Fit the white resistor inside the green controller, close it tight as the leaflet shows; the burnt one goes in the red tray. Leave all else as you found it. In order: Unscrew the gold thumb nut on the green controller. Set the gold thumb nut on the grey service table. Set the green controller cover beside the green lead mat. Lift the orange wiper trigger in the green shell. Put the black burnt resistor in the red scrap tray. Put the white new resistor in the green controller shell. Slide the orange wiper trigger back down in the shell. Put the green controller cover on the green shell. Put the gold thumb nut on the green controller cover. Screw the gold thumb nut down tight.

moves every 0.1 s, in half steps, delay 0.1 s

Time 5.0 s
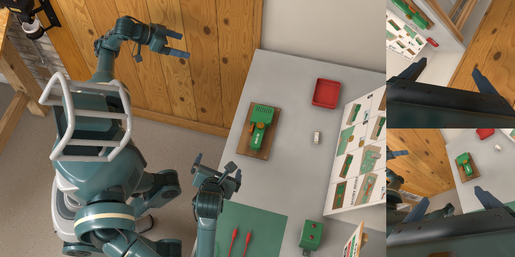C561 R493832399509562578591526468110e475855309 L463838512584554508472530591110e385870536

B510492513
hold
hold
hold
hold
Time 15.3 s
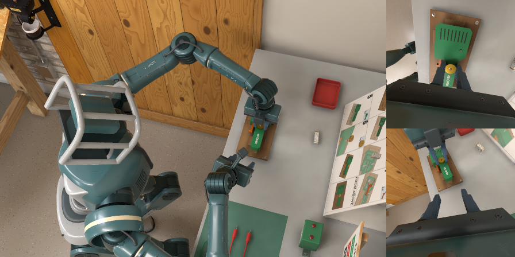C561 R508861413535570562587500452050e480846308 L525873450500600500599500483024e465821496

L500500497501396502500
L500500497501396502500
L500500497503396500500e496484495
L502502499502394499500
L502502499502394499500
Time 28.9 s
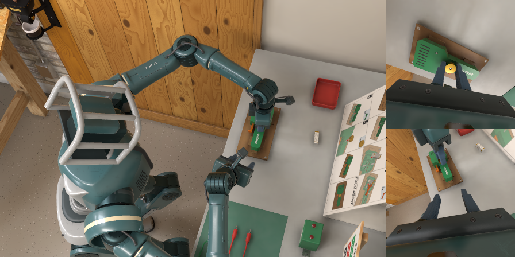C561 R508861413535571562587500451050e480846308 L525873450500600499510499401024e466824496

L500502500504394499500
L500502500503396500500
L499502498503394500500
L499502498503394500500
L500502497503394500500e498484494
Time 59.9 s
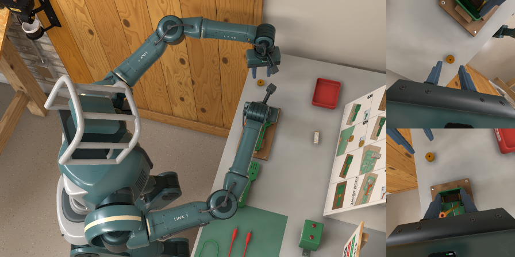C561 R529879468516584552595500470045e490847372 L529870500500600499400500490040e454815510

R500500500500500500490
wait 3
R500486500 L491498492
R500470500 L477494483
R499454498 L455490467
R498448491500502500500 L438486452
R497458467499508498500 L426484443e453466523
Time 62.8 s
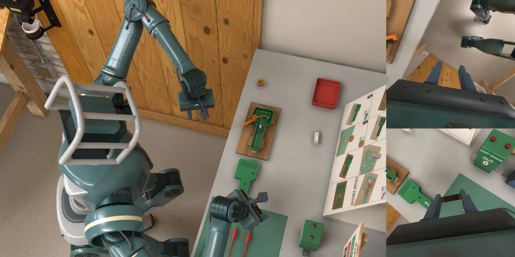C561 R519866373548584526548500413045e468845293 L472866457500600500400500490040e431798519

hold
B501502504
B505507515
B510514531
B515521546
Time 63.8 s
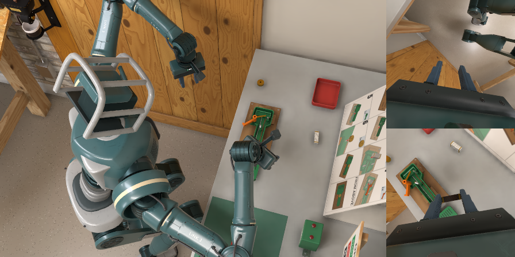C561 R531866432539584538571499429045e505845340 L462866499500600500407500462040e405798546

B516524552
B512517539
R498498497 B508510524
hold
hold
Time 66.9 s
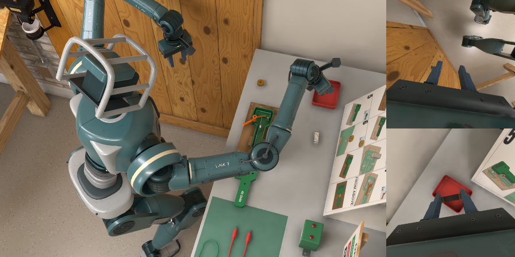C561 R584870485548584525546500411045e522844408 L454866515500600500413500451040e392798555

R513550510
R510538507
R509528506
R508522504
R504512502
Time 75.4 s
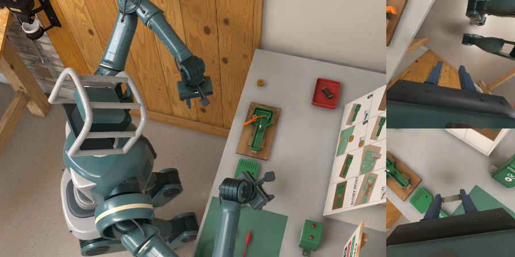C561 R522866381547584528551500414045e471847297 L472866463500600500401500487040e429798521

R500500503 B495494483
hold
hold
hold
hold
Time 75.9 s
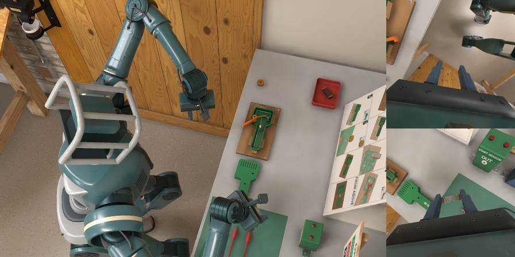C561 R519866373548584526547500412045e467847293 L473866457500600500400500491040e432798519

hold
R500500503 L501500502500500500504
R501500514500496500500 L512500509500498500500
R503498530498492501500 L525500519500494500500
R506498558498488501500 L544500535500490500500
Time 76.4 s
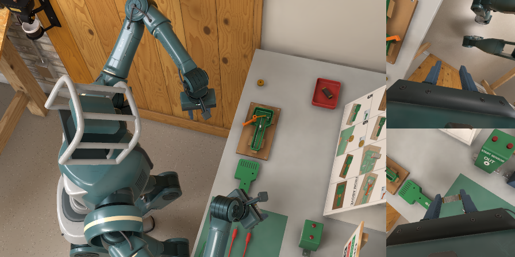C561 R519866376547584527550500413045e470847296 L475866459500600500401500489044e432799519

R507498582498482501500 L560498550500486500500
R510496596498478501500 L572498558500482500500
R510496603500476503500 L577498562500482500500
R509496604500476503500 L580500562500482500500
R507496605500474500500 L581504564502482499500
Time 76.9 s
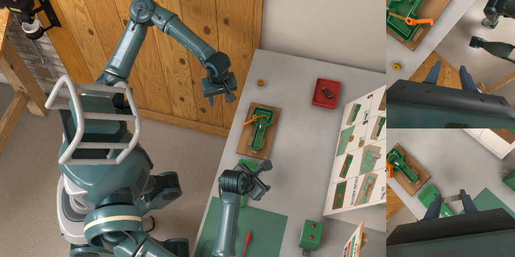C561 R522865402539586534566500425045e484847316 L495865474500600499404499473044e436803520

R509498604500474500500 L578508564503482500500e531508484
R509498604500476500500 L579510561502482499500
R510498603502476499500 L580512560502482499500
R509500604503476500500 L580514562502482499500e545536483
R509502604503476500500 L575514559502482499500e547540482
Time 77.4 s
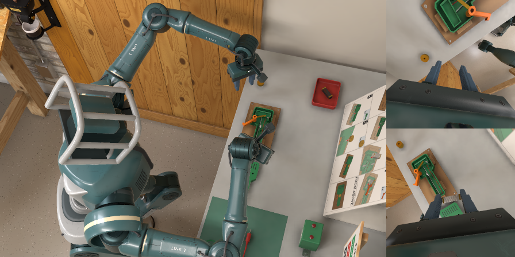C561 R525865430529586542582500443045e492845339 L517868491499600500410499457044e447809515

R510502606502476499500 L568516554502484499500e545532473
R510500603503476498500 L552510538500488497500
R510502603503476498500 L533506523500492497500
R509504601503476498500 L516502511
R507510592504478499500
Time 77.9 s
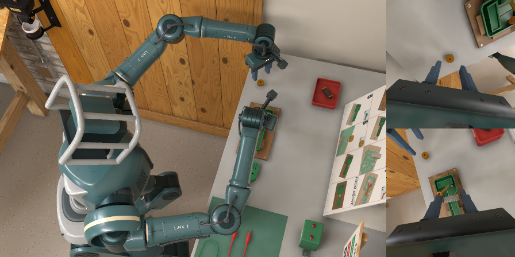C561 R528866459519585549593500463045e491843365 L529870501500600500414500449044e455814510

R506528561504486499500 L502500499500500500500
R505546529503494498500
R504544509
R501530502 L499500498
R502514499
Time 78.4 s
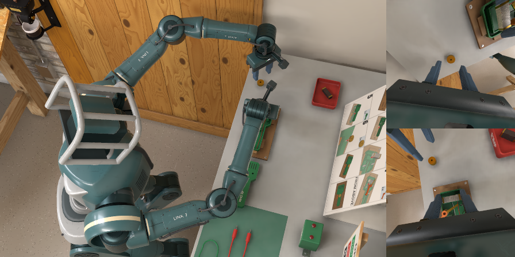C561 R529875468517584552595500469045e489846373 L529870500500600500414500449044e455814510

R500506497
hold
hold
R500500500
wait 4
R498504501
R500508503
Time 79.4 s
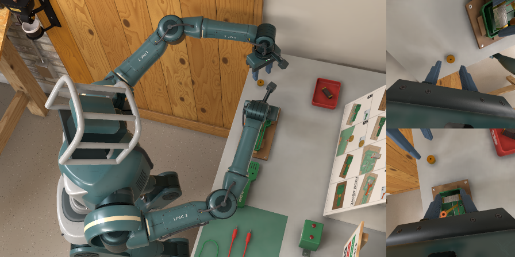C561 R529876468517584552595500469045e489847372 L529870500500600500414500449044e455814510

R501512502
R500510500
R500508500
R500506500
hold
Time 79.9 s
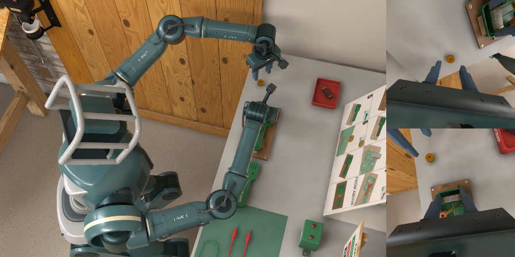C561 R529879468517584552595500469045e489848372 L529870500500600500414500449044e455814510

hold
R500502500500500500510
hold
hold
hold
R500492497
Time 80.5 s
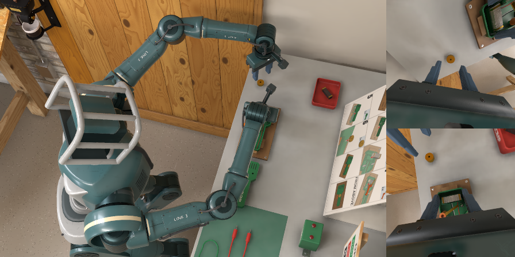C561 R529879468517584552595500469055e489849372 L529870500500600500414500449044e455814510

R498480494
R496464488500502500479
R493448480498506501500
R488450481497514500500
R488472487497526500500
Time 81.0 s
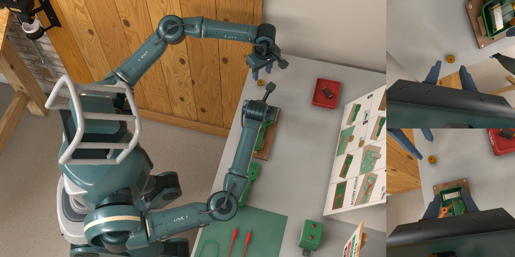C561 R527870465519584551594500466040e491843369 L529870500500600500414500449044e455814510

R488492491499534498500
R488498491499538498500
R487500492499538498500
R488500494500538497500
R488498494502536496500
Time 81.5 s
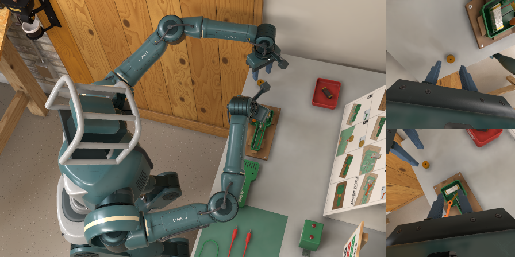C561 R524868462535584541578498437034e491841369 L529870500500600500414500449044e455814510

R487498492502536496500
R485498494504536495500
R486498495505536494500
R487498492505536494500
R488498491508536494500
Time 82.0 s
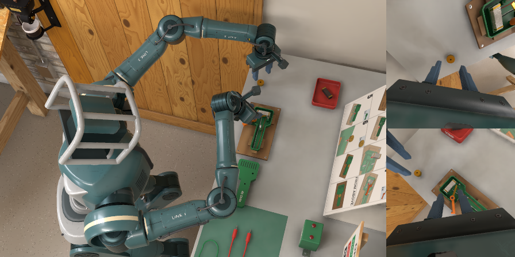C561 R520867460552581529552497415034e490839371 L529870500500600500414500449044e455814510

R488498494508532494500
R491498494505524494500
R495498496502514496500
R497500500502506499500
hold
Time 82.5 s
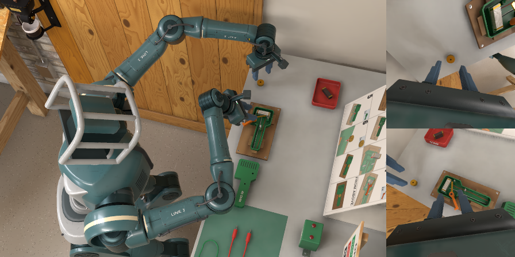C561 R518867459561577521532500405034e489838374 L529870500500600500414500449044e455814510

hold
hold
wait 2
R504512502500498500492
R510524503
R514530505500498500500
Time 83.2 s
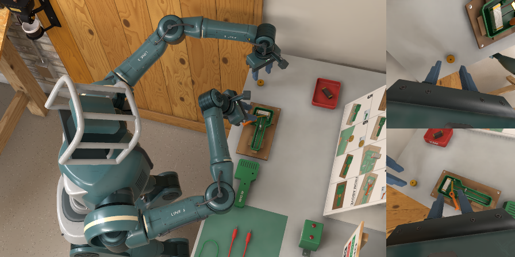C561 R519869459561576521532500405034e489840374 L529870500500600500414500449044e455814510

R515532506
R512530506500498500500
R510522503500498500474
hold
R501504502
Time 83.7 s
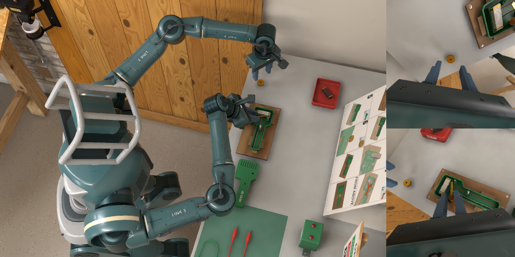C561 R522876460561577522534500406013e489843374 L529870500500600500414500449044e455814510

hold
hold
R500496500500496500500
R500490500500490500500
R500490500500480500500
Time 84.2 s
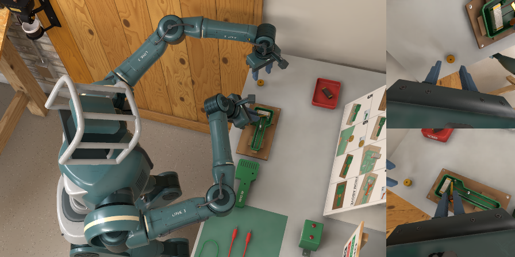C561 R522875461560577524537500407013e490843373 L529870500500600500414500449044e455814510

R501496502500468500500
R501500502500462500500
R498500501500462500500
R498500501500464500500
R500500503500464500500
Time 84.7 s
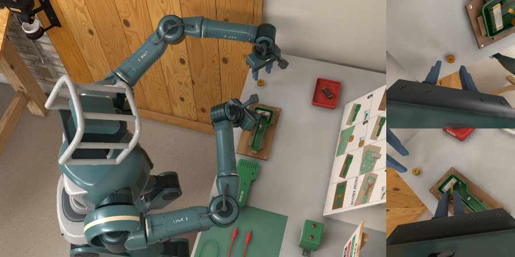C561 R521874461549577542565500424013e492844364 L529870500500600500414500449044e455814510

R500500503500462500500
R500500500500462500500
R500500500500466500500
R498502501502470499500
R500510500502482499500
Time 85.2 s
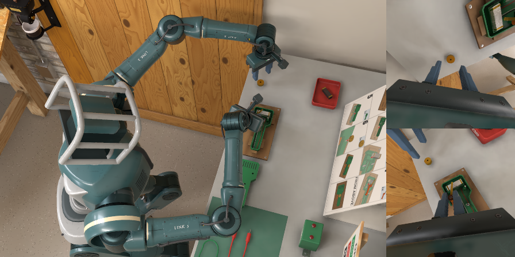C561 R521874461532577556586500450013e492847358 L529870500500600500414500449044e455814510

R500518500500494500500
R500520500
R500518500
hold
hold
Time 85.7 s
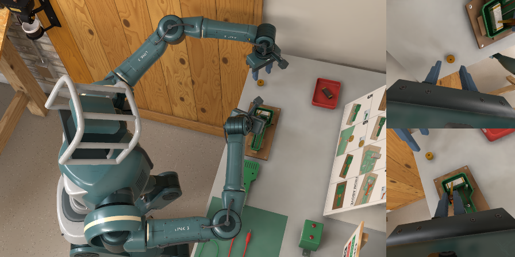C561 R521878461531576557588500452013e492849357 L529870500500600500414500449044e455814510

hold
hold
hold
R501502502
hold
hold
R501502502500500500512
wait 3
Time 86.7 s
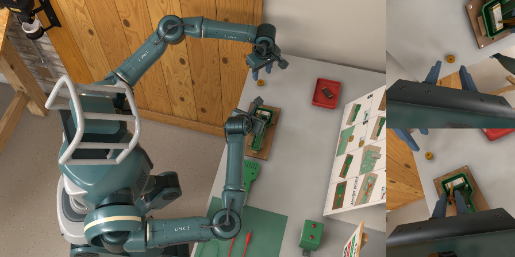C561 R521879462531577556588500452025e492849357 L529870500500600500414500449044e455814510

R499496498
R498488494
R494476489500500500526
R491460479
R488450464500498500500
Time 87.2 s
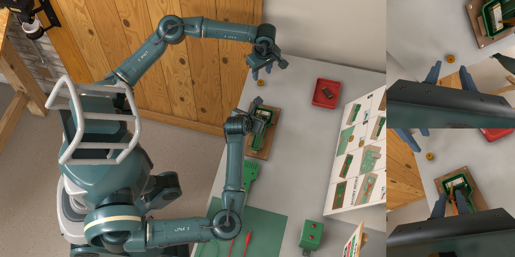C561 R520875460531577556588500452032e493847355 L529870500500600500414500449044e455814510

R483462438502496499500
R482480416502494499500
R483492402503492500500
R482496401503490500500
R481498402503490500500
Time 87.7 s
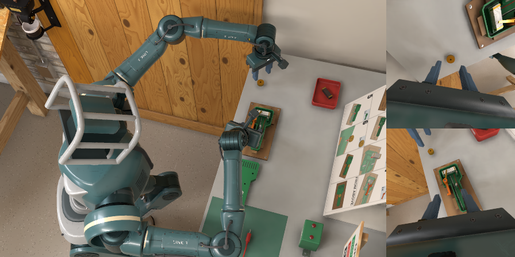C561 R515867440529575560590500457051e491847332 L529870500500600500414500449044e455814510

R481500399502492499500
R481502399503492498500
R482504401504492499500
R483504402503492500500
R482504403502490499500
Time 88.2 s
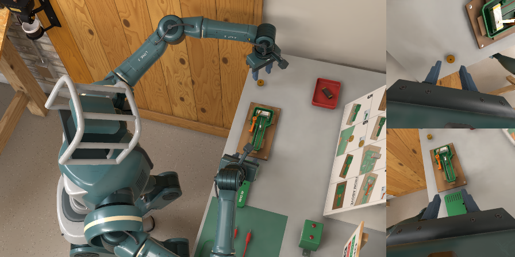C561 R510867412525573564593500463051e478850305 L529870500500600500414500449044e455814510

R481504406502490499500
R485506414503492500500
R489504436
R493502460500498500500
R497502482500498500500
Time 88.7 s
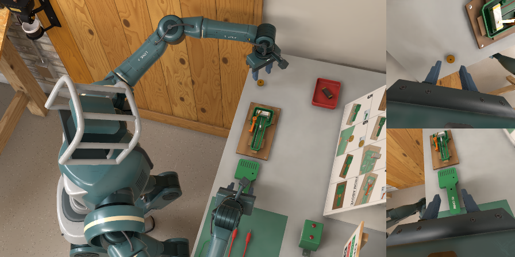C561 R505868391522571567595500469051e461850289 L529870500500600500414500449044e455814510

hold
hold
hold
hold
R502512506500500500497
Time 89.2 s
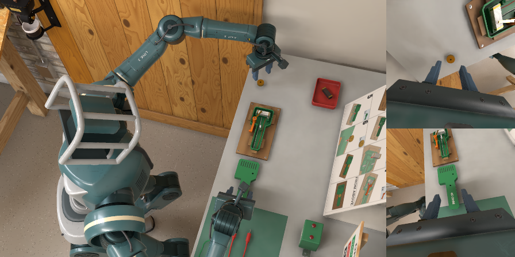C561 R505868390521571567595500470051e461850288 L529870500500600500414500449044e455814510

R502524513
R506540521
R505548524
R505546524
R505538519e509508508
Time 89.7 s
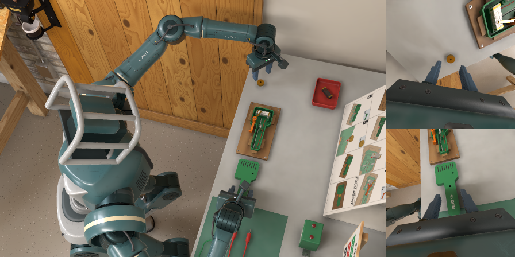C561 R506879395521571567595500470048e464855291 L529870500500600500414500449044e455814510

R505530516e508506507
R504522512500500500460
R502514506500502500460
R501502502500502500460
R500498500500500500463
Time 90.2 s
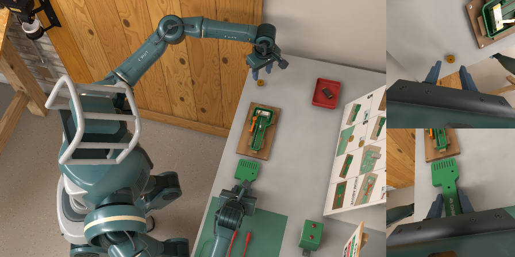C561 R507884397521571567595500469032e465856293 L529870500500600500414500449044e455814510

hold
R500500500
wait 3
R500486500
R500472500
R500452500
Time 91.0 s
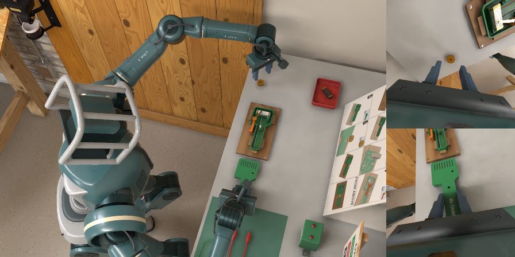C561 R507881397521571567595500470031e465855293 L529870500500600500414500449044e455814510

R500440503
R504436512
R510442530
R518462559
R524482582
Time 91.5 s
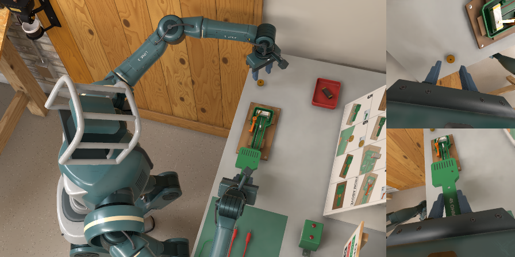C561 R509866404521571567595500470031e474851300 L529870500500600500414500449044e455814510

R530494593
R530498593502500499500
R530500595
R530504595
R530504595
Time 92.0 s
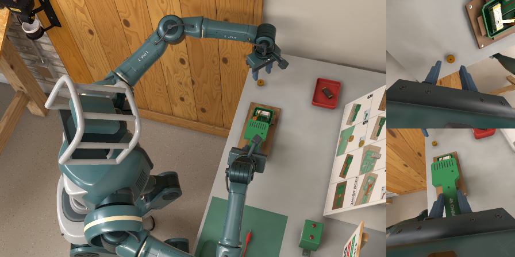C561 R518866430521571567595500470031e488851324 L529870500500600500414500449044e455814510

R528508589e524490585
R523520570
R517530545
R509532521
R502526506
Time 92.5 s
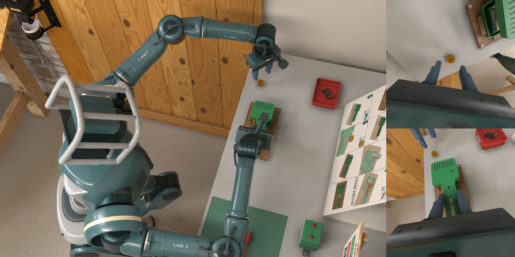C561 R523871446521571567595500470031e491851339 L529870500500600500414500449044e455814510

R500516500
hold
hold
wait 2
R500504500
R501510502
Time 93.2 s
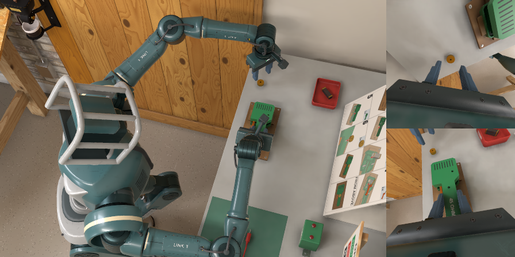C561 R523874446521571567595500470031e491853339 L529870500500600500414500449044e455814510

R500512503
R498510501
hold
hold
hold
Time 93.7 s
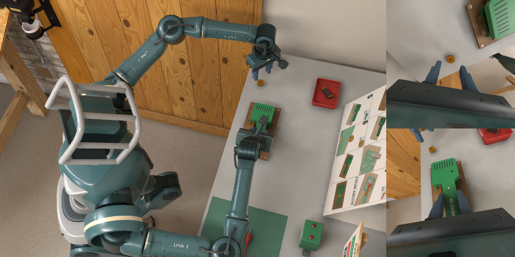C561 R523876447521571567595500470031e491854339 L529870500500600500414500449044e455814510

R500506500
R502510499
R502512499
R500510500
R500508500
hold
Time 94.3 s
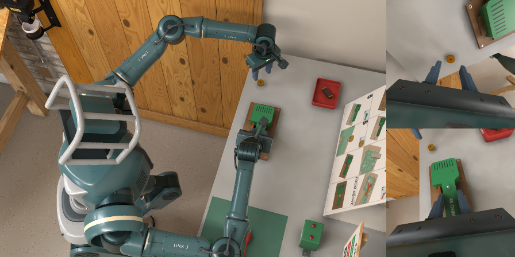C561 R523878446521571568595500470031e491855339 L529870500500600500414500449044e455814510

hold
R500500500497500500515
hold
hold
hold
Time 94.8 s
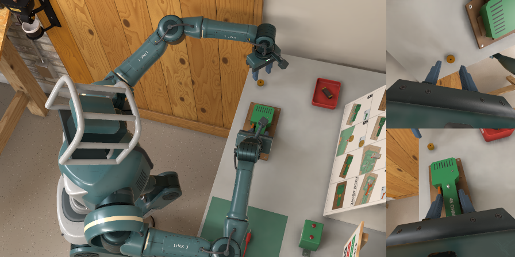C561 R523878446522571567595499470046e491855339 L529870500500600500414500449044e455814510

R500498500
R499490496
R496476488
R493460478
R490448467500502500500
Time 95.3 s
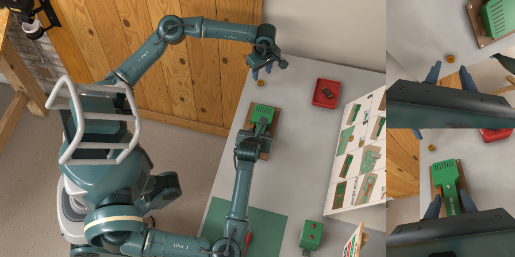C561 R523875445522571567595499470046e491852337 L529870500500600500414500449044e455814510

R481444452500506500500
R472448436501510502500
R465464424500514500500
R462478416500518500500
R460490417500518500500
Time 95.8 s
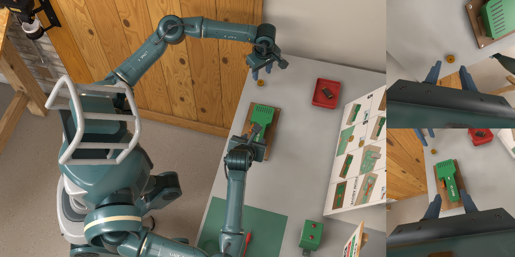C561 R515862428528571565592499461046e487847320 L529870500500600500414500449044e455814510

R462498421498516501500
R474504442500512503500
R483504465501508502500
R492504483
hold
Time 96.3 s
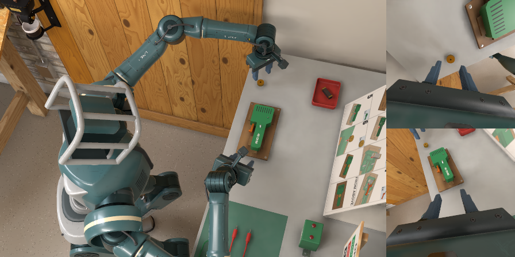C561 R508861413535570562587500451046e480847308 L529870500500600500414500449044e455814510

hold
hold
L500508500500500500494
L500520500
L500536500
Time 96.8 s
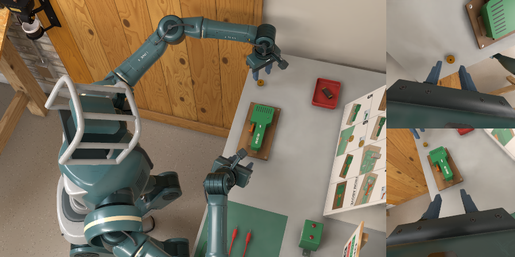C561 R508862413535570562587500451046e480847308 L529872500500600500414500448038e455815510

L499544498
L499542498
L500534500
L500526500
L498520501500500500462
